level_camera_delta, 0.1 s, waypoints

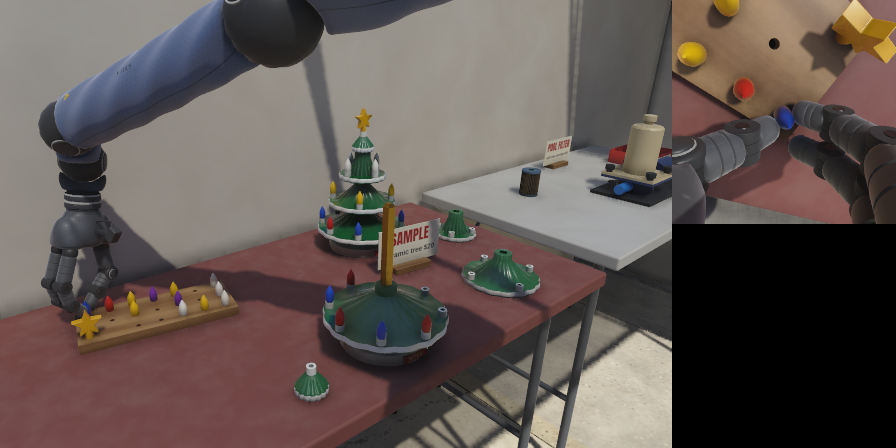R -470 486 830, -9 98 -19, -45 -21 -87, 8, tips 0 -15 175, 15 16 177, -15 15 177. Base. Camera 1268, 0 37 93, 100 0 0

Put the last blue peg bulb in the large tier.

R500480500500500499492t500505499i500494498m500496499 B500500500
